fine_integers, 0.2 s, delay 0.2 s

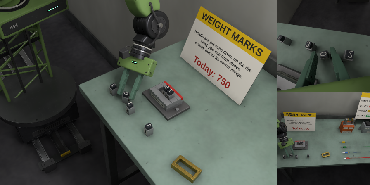R 862 -52 28, 19 -68 -71, -96 -27 0, 33. Base. Camera 1375 -518 752, -49 50 -71, 72 70 0
86177,-5235,2788,20258,-15325,8389,3322,0,0,0

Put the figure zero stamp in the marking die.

86188,-5270,2235,20184,-15410,8372,0,13,0,-1
